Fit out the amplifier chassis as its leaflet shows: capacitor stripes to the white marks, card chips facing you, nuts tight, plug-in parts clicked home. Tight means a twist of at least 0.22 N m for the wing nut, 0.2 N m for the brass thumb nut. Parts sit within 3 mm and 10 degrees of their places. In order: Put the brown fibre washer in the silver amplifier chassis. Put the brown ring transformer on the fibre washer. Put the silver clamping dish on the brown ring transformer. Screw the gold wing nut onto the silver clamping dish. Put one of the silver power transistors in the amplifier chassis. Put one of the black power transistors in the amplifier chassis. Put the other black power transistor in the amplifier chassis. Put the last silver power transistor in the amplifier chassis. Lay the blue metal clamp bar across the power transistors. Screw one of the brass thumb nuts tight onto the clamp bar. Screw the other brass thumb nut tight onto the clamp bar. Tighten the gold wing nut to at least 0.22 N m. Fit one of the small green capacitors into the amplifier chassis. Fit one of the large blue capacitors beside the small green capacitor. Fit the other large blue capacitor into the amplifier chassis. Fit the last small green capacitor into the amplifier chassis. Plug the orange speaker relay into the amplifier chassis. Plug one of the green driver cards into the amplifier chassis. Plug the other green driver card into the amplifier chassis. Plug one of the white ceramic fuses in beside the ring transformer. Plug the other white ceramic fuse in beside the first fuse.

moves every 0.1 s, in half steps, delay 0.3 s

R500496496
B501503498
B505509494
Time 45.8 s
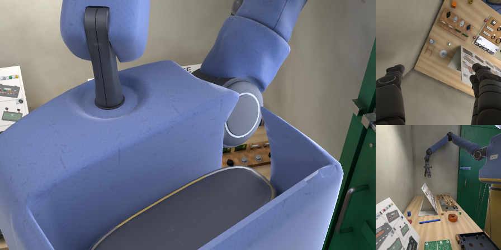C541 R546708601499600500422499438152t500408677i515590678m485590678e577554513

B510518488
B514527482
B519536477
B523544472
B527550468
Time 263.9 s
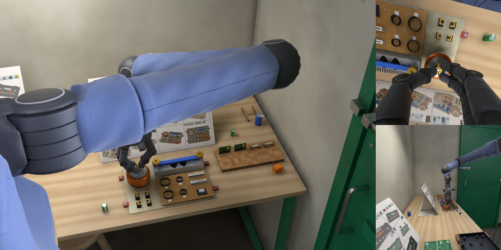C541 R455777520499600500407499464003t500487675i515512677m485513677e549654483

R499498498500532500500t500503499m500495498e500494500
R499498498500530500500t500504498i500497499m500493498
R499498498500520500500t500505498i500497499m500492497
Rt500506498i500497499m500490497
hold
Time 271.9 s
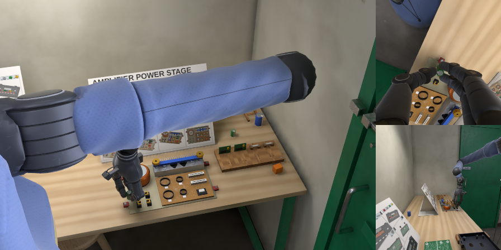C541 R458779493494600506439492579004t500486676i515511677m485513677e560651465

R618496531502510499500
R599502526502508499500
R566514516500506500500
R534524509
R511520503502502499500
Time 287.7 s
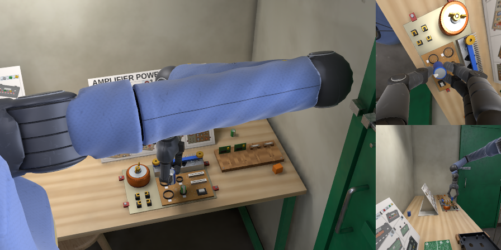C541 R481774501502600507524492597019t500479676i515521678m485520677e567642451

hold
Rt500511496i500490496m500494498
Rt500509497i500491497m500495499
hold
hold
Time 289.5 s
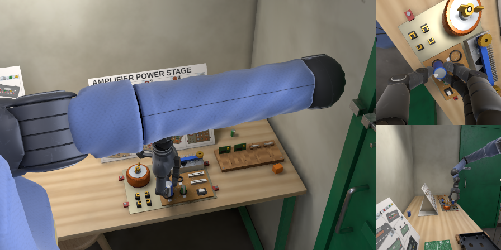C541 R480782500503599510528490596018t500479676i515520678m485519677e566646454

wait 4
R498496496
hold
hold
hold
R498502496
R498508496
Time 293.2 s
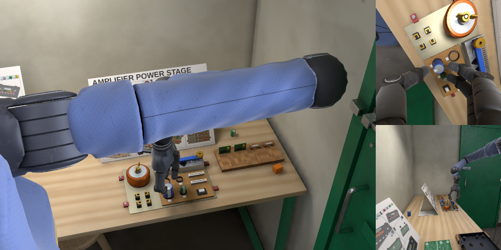C541 R479773500503600510520490597043t500467676i515533678m485532678e567643452

R382478522499432498500
R377488526497438499500e438554607
R378496528497442499500e426548611
R378498531497444499500
R379502532499448498500
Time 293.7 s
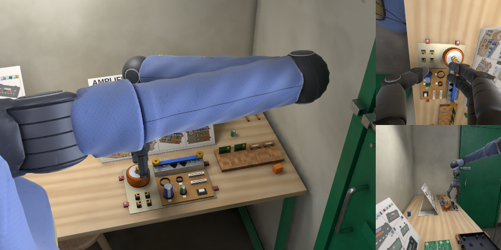C541 R455762505497599510466490593044t500466677i515533678m485532678e556654473

R382504538499450498500
R383506544499452498500
R386508549500454500500e406526582
R388510557500456500500e405514577
R395508567500458500500e405512568
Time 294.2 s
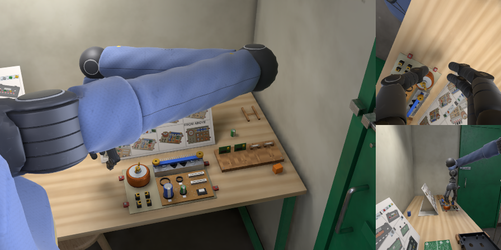C541 R424763515494600506426492567044t500466677i515533678m485532678e531667502

R403508576499460498500e412512560
R413508587500464500500e416508551
R428508597500470500500e426502543
R440506606502474499500
R451506614502480499500
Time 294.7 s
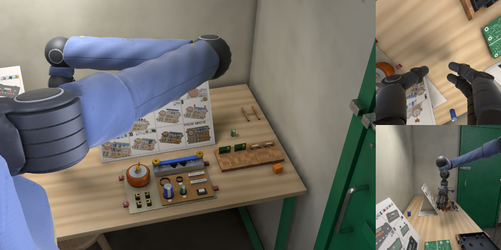C541 R396766532494600502406494534044t500466677i515533678m485532678e505670520

R459506616502484499500e441490530
R467504614502488499500e440458535
R472504611502490499500e438422541
R480504614e432404542
R493504620504496500500e436422533
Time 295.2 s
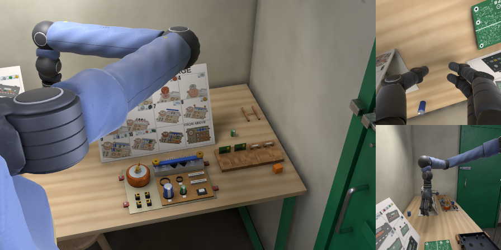C541 R382769561495600499401495514044t500466677i515533678m485532678e486666530

R521506616504498500500e458460519
R552512606
R580514584
R595514562
R592514539
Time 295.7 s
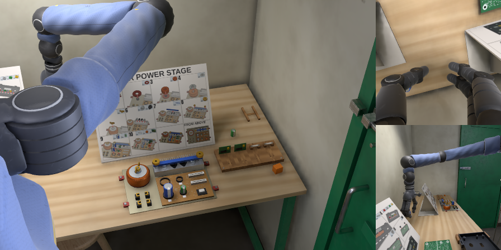C541 R381772592496600499400496509044t500466677i515533678m485532678e473651538

R580512525
R561508515e525502491
R544504510
R523500504
R508500498
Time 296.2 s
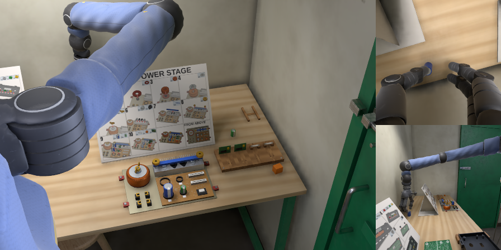C541 R403776605495600500400495509044t500466677i515533678m485532678e482652535

hold
hold
R503500501499500498500
R505504504
R504510503499502498500
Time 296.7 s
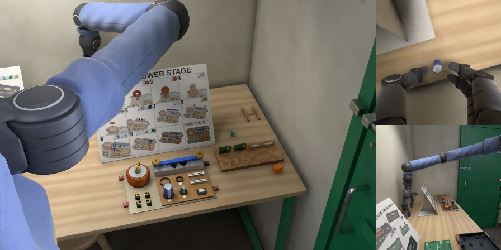C541 R408777607496600500401496509044t500466677i515533678m485532678e484652534

R500512500
R499516498
R499520498
R500522496
R499520498
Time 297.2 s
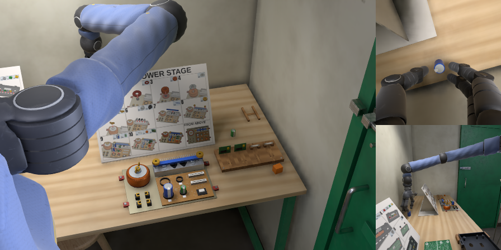C541 R409780608497600499401497510044t500466677i515533678m485532678e482654534

R499516498
R499512498
hold
hold
hold
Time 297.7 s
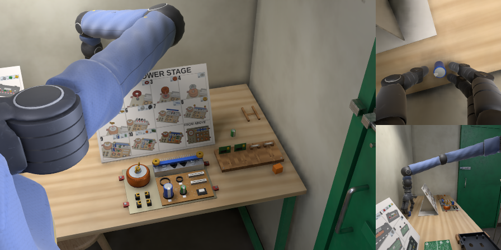C541 R409786608497600499401497510044t500466677i515533678m485532678e480657534

hold
Rt500505500i500496500m500496500
R498496496500502500500t500513500i500488500m500488500
Rt500513500i500488500
Rt500513500i500487500m500488500
Rt500502499i500498499m500498499
Rt500505497i500497498m500496498
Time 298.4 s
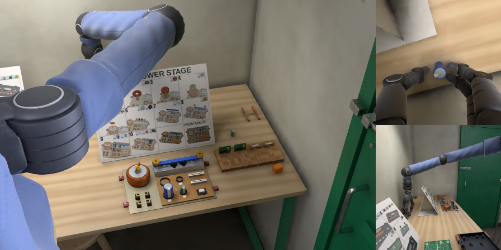C541 R409786608497600499401497511030t500474677i515526678m485526678e481657534

Rt500510495i500494497m500493497
R499496498t500513495i500492497m500491497
R498484496
R495470496502498499500t500512496i500491497m500489497
R485454494i500490497
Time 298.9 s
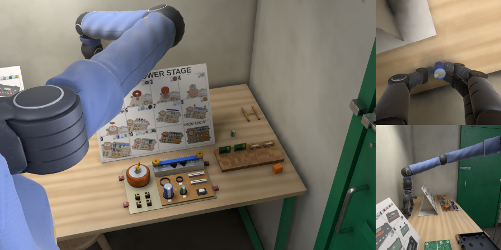C541 R409786608497600499401497511020t500479676i515521678m485522678e481657534

R472446490e485476510
R446444484m500489496e471476514
R419450476t500513495e456484515
R398460467e442490518
R391468455e434472520
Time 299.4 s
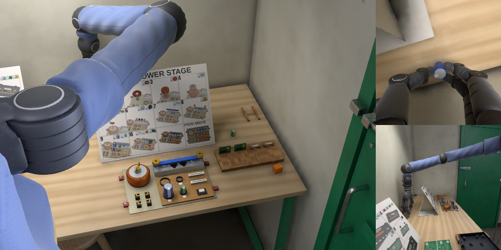C541 R405777606497600500401497510019t500480676i515521677m485521678e480651535

R405474431498502501500e454474516
R430472410500504500500e487484505
R471480388500504500500e524500494
R500480379498506501500e550500486
R521486377498508501500
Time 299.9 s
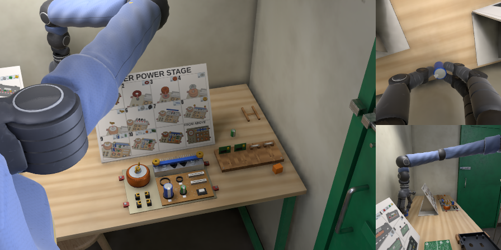C541 R380768594497600500401497511019t500480676i515521677m485521678e470645539

R528490377498510501500
R532482380498514501500e557480480
R538484379497516499500e556466481
R545482382497520499500e558478477
R555488383497524499500e572500469
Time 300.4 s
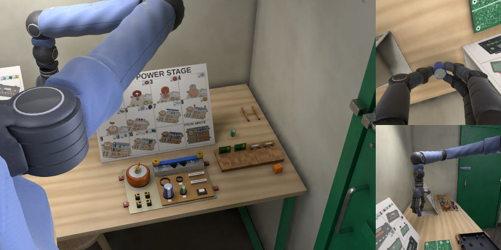C541 R382765564496600501402496518019t500480676i515521677m485521678e485644534

R565480394498528501500e576498463
R574484398497532499500
R585482410497536499500
R594486418497542499500
R601484431497546499500e607494430
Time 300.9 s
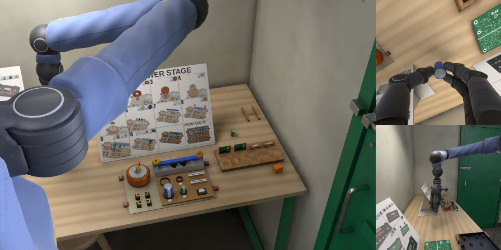C541 R396761535497600502408496538019t500480676i515521677m485521678e503640526

R606484440497548499500
R613484452499552498500
R617486459499556498500
R618490469499558498500
R615492478499560498500
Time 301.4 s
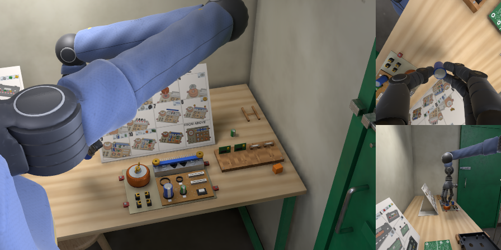C541 R422757516497600502430496571019t500480676i515521677m485521678e529640507

R616496487499564498500e593494383
R616500496499566498500
R614508504499568498500
R610522508501568497500
R589548513502560499500
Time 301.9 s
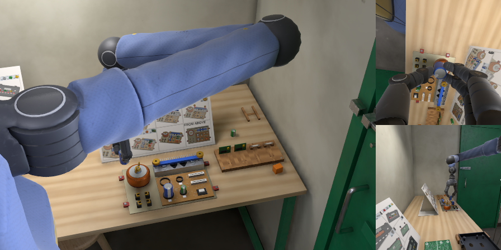C541 R453755511499600503477497597019t500480676i515521677m485521678e554639478

R564570513502546499500
R534576509501526497500
R512572505502510499500
R500556500502502499500
R500538496
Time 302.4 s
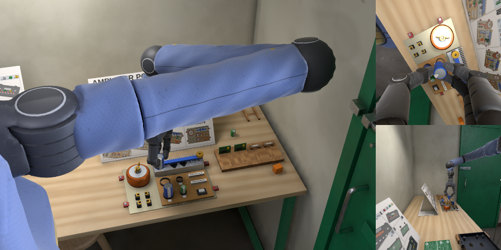C541 R476767514501600502529498596019t500480676i515521677m485521678e562642463

R498516496
hold
hold
R498498496
hold
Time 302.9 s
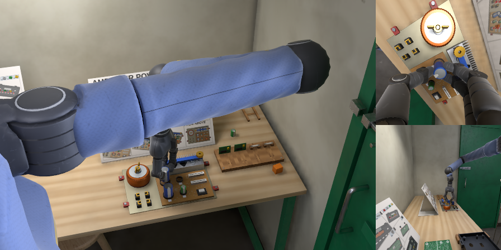C541 R477779514502600502531497595019t500480676i515521677m485521678e561644466

hold
R496506497503502501500t500519492i500486495m500484494
R496514497t500522490i500483494m500481493
R498514496t500523490
R499508498i500483494m500480492
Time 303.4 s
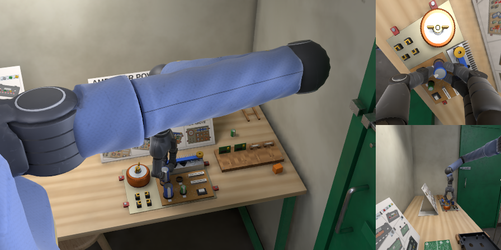C541 R477779514501600503531497595019t500480676i515520677m485521678e561644466

R499506498
R499506498
hold
hold
hold
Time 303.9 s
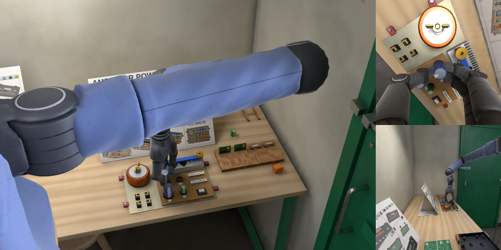C541 R477783514501600503531496595018t500480676i515520677m485521678e560645466

R498502496
R498508496
R499514498
R499518498
Rt500523489i500482493m500482493
hold
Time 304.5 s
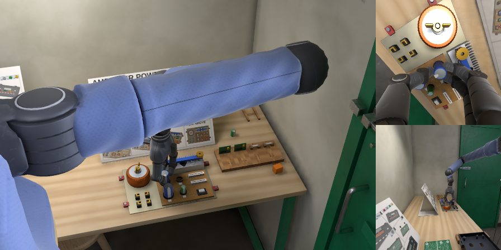C541 R477784514501600504531496595017t500481676i515520677m485520677e560645467

hold
R499508498
R499502498
R499496498
R498492496
R498492496
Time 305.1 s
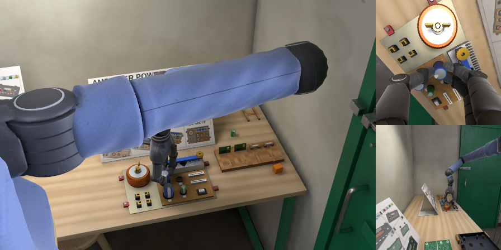C541 R477784514501600504531496595017t500480675i515520677m485520677e560646467

hold
hold
R496492497500502500500t500512495i500491497m500491497
Rt500499500i500499500m500499500
R499492498500502500500t500498500i500501500m500501500
R499492498t500498500i500502500m500502500
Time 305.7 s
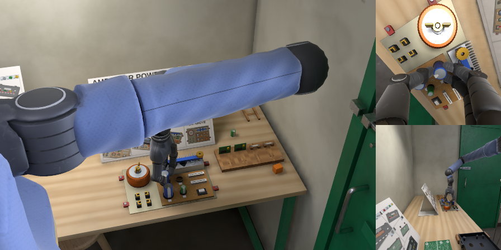C541 R477784514501600504532496595018t500480675i515520677m485521677e560645466

R499480498t500497500i500504500m500503500
R502468499500498500500t500495500i500506500m500505500
R515452510500496500500t500494500i500506500m500506500
R534446525500494500500i500504500m500503500
R557450546502492499500
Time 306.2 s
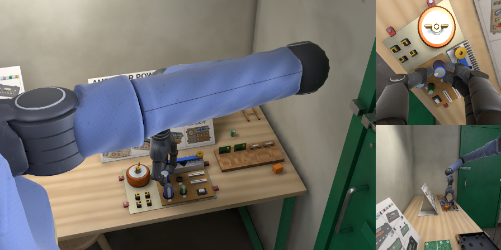C541 R478779515501600504532496595029t500474676i515526678m485526678e561644465

R576462563502490499500t500499501
R589474574502486499500t500499501
R590482581502484499500
R591488582502482499500
R590492585502480499500
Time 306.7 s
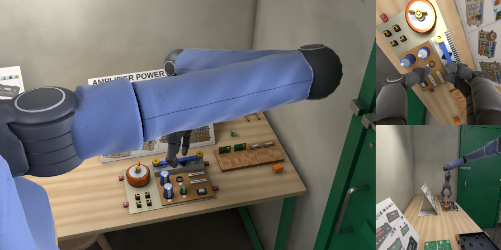C541 R493770528500600505524495597035t500470677i515528678m485528678e565641456

R588496586504480498500
R587498587504480498500
R587502587504478498500e488498532
R587506587504478498500e484498538
R580512588504476500500e478502547
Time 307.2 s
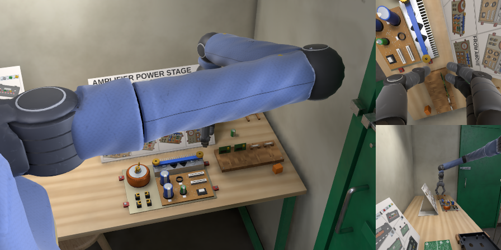C541 R517769551499600505506495600036t500470677i515528678m485528678e565641457

R573518583504476500500e474508553
R556528569504478498500
R535538551505482497500
R512540526504488498500
R497534504
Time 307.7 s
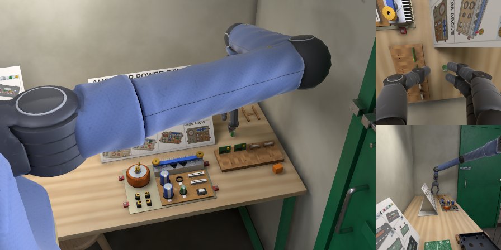C541 R537774573497600507486493599036t500470677i515529678m485528678e559642469

R495518496
hold
hold
R496496497502500499500
hold
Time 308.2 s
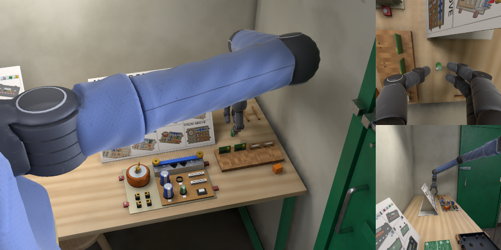C541 R539781577497600508480492598036t500470677i515529678m485528678e557644473

hold
R502502499t500505500i500496500m500497500
R504508498m500496500
R503514496t500501500i500499500m500500501
R501516497t500504499i500498500m500498500
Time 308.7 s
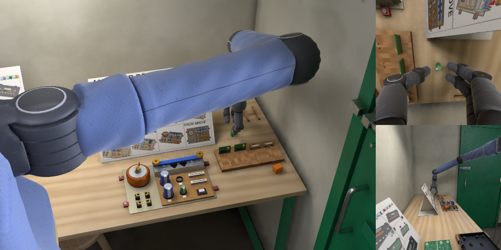C541 R539782577497600508480491598034t500471677i515528678m485528678e557644473

R499518498t500501500i500498500m500498500
R496518497t500504499m500497499
R496514497t500506498i500495499m500495499
R499510498t500499500i500499500m500499500
hold
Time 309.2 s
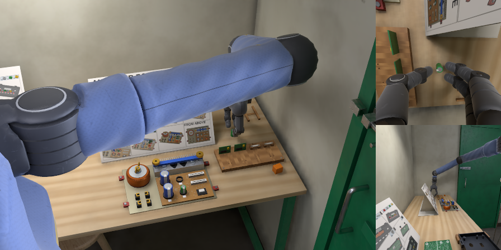C541 R539787577497600508480492598026t500476676i515524678m485524678e556645475

Ri500502501
hold
hold
R498496496500502500500t500504500i500495500m500496500
hold
Rt500504500i500494499m500496500
